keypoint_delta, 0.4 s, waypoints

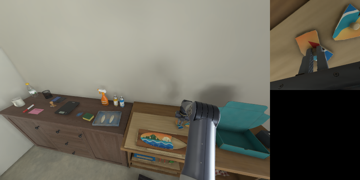R 409 693 543, 0 100 0, 90 0 -44, 11. Base. Camera 732, 0 52 85, 100 0 0

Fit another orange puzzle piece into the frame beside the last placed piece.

R499477499509499495490499505 B500500500
